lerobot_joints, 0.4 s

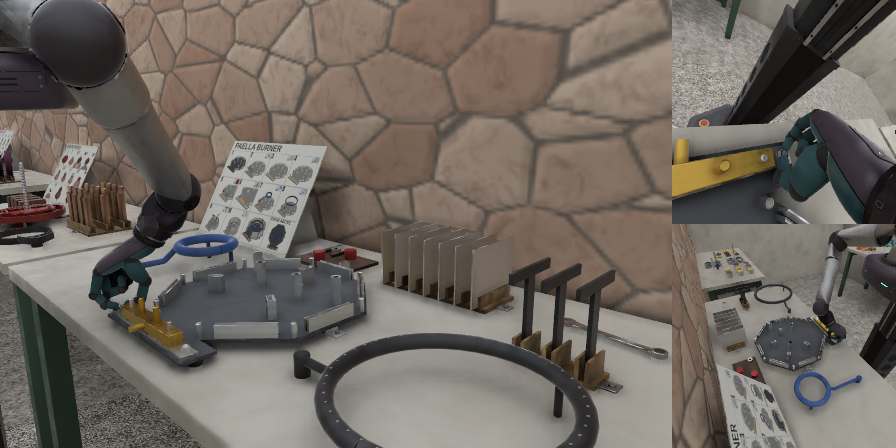R joints 72 108 37 109 88 -64 60, 183 -48 841, 0 0 -100, -93 36 0, 2, tips 17 34 107, 18 57 108, 7 44 64, -10 41 57, -21 40 52. Torso joints 961. Base. Camera 157 -1024 1189, 41 89 -22, 91 -42 -2
{"j1.pos": 72.0, "j2.pos": 108.4, "j3.pos": 36.8, "j4.pos": 108.7, "j5.pos": 87.5, "j6.pos": -64.2, "j7.pos": 60.0, "grip.pos": 2, "thumb_x.pos": 16.6, "thumb_y.pos": 33.6, "thumb_z.pos": 106.6, "index_x.pos": 18.4, "index_y.pos": 57.1, "index_z.pos": 107.9, "middle_x.pos": 6.7, "middle_y.pos": 44.1, "middle_z.pos": 63.5, "ring_x.pos": -9.5, "ring_y.pos": 40.9, "ring_z.pos": 57.1, "little_x.pos": -21.4, "little_y.pos": 40.2, "little_z.pos": 52.0, "t1.pos": 961.3, "forward.pos": 0.0, "left.pos": 0.0, "turn_left.pos": 0.0}

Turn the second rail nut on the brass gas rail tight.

{"j1.pos": 77.4, "j2.pos": 108.5, "j3.pos": 37.1, "j4.pos": 108.5, "j5.pos": 89.5, "j6.pos": -61.3, "j7.pos": 63.7, "grip.pos": 0, "thumb_x.pos": 19.6, "thumb_y.pos": 51.4, "thumb_z.pos": 96.0, "index_x.pos": 22.0, "index_y.pos": 40.2, "index_z.pos": 97.2, "middle_x.pos": 6.7, "middle_y.pos": 45.1, "middle_z.pos": 63.0, "ring_x.pos": -10.0, "ring_y.pos": 41.4, "ring_z.pos": 56.5, "little_x.pos": -21.5, "little_y.pos": 41.6, "little_z.pos": 50.7, "t1.pos": 960.9, "forward.pos": 0.0, "left.pos": 0.0, "turn_left.pos": 0.0}
